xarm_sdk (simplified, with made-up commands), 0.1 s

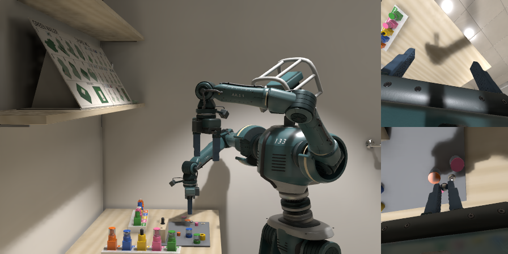R 234 -451 934, -1 -1 -100, -46 -89 2, 15. L 488 129 1289, 0 0 -100, 0 100 0, 110. Base. Camera 1217 1366 1485, -48 -88 -7, -88 48 0
right.set_servo_cartesian([234.3, -451.3, 934.2, 179.1, 0.3, -27.2])
right.set_gripper_position(113)
left.set_servo_cartesian([488.4, 129.4, 1288.8, -180.0, 0.0, 180.0])
left.set_gripper_position(850)
base.move(0.0, 0.0, 0.0)

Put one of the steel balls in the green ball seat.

right.set_servo_cartesian([283.3, -462.5, 949.0, 179.0, 0.2, -27.2])
right.set_gripper_position(90)
left.set_servo_cartesian([488.3, 129.6, 1288.7, -180.0, 0.0, 180.0])
base.move(-0.1, 0.1, 0.0)
